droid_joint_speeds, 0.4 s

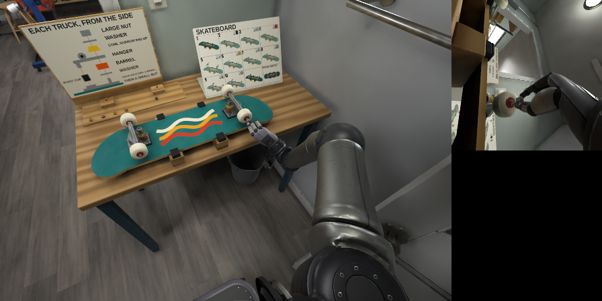R joints 89 47 14 69 -71 98 -36, 572 -342 111, 100 -4 1, 2 70 71, 2, tips 13 28 105, 15 48 106, 5 38 53, -8 36 47. Torso joints 790. Base. Head -25 52. Camera 119 -34 636, 56 -26 -79, -42 -91 0

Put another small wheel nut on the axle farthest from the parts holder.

[-0.01, -0.01, 0.01, -0.03, 0.01, -0.01, 0.02, 1.00, 0.000, 0.000, 0.000, 0.000, 0.000, 0.000, 0.000, 0.000, 0.000, 0.000, 0.000, 0.000, 0.000, 0.000, 0.000, 0.000, 0.00, 0.00]
